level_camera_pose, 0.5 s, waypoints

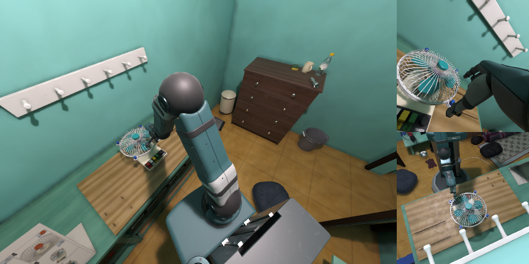R -288 639 513, -18 96 21, -64 -27 72, 61, tips 14 -5 125, 15 99 125, 6 44 74. Base. Camera 1666, 0 77 64, 100 0 0
R428660378482596521436473572061t500500500i500500500m500500500 B500500500

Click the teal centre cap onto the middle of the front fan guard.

R431654367499600500431500572062t501499500
